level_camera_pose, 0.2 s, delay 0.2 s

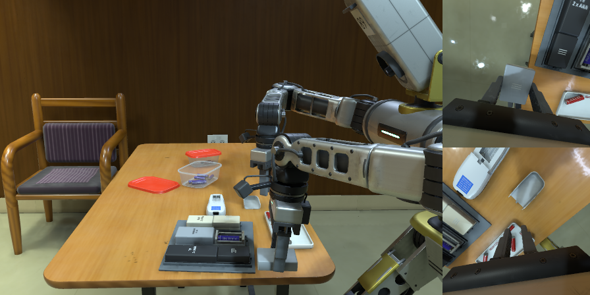R 124 365 1033, 0 100 0, 54 0 84, 21. L 106 375 683, -10 99 1, 5 0 100, 53. Base. Camera 438, 0 23 97, 100 0 0
R531591508500600500554500584021 L527594421490599501505500600053 B500500500

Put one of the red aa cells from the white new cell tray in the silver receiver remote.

R543594493500600499570501572021 L527594421490599501505500600043
